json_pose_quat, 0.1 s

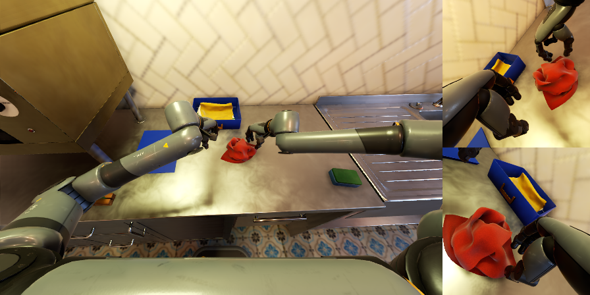R 562 -149 950, -2 0 -100, 90 44 -2, 33, tips 17 22 123, 26 72 125, 6 71 124, -13 40 67. L 512 46 1022, 0 0 -100, -92 39 0, 40, tips 16 -19 124, 26 -75 125, 6 -75 125, -13 -40 67. Base. Head 0 52. Camera 125 0 1466, 62 0 -78, 0 -100 0
{"right": {"position": [0.562, -0.149, 0.950], "rotation": [0.006, -0.531, -0.847, 0.006], "gripper": 0.033, "thumb": [0.017, 0.022, 0.123], "index": [0.026, 0.072, 0.125], "middle": [0.006, 0.071, 0.124], "ring": [-0.013, 0.040, 0.067]}, "left": {"position": [0.512, 0.046, 1.022], "rotation": [0.000, -0.551, 0.834, 0.000], "gripper": 0.040, "thumb": [0.016, -0.019, 0.124], "index": [0.026, -0.075, 0.125], "middle": [0.006, -0.075, 0.125], "ring": [-0.013, -0.040, 0.067]}, "base": [0.000, 0.000, 0.000], "head": [-0.001, 0.899]}

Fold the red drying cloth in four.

{"right": {"position": [0.562, -0.148, 0.925], "rotation": [0.006, -0.530, -0.848, 0.005], "gripper": 0.032, "index": [0.026, 0.071, 0.125], "ring": [-0.013, 0.040, 0.066]}, "left": {"position": [0.513, 0.046, 1.022], "thumb": [0.016, -0.018, 0.124]}}
